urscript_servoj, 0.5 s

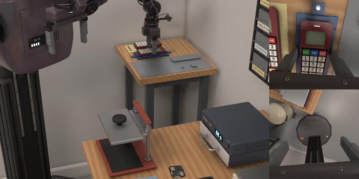R joints 162 22 -111 121 -57 60 -164, 306 -28 357, 0 0 -100, 0 -100 0, 110. L joints 144 63 86 88 45 23 -10, -7 686 29, 0 0 -100, 88 -47 0, 69. Torso joints 694. Base. Camera 1345 -782 880, -62 62 -47, 71 70 -1
servoj([2.8254, 0.3768, -1.9316, 2.1105, -0.9949, 1.0530, -2.8677]) # right
rq_move(0) # right
servoj([2.5076, 1.0985, 1.4977, 1.5380, 0.7770, 0.3962, -0.1706]) # left
rq_move(95) # left
set_torso([0.694])
set_base([0.000, 0.000, 0.0000])

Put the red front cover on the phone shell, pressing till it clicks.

servoj([2.8251, 0.3799, -1.9327, 2.1134, -0.9946, 1.0514, -2.8680]) # right
servoj([2.5093, 1.0751, 1.4791, 1.5520, 0.7958, 0.4048, -0.1654]) # left
set_base([0.000, 0.000, 0.0001])
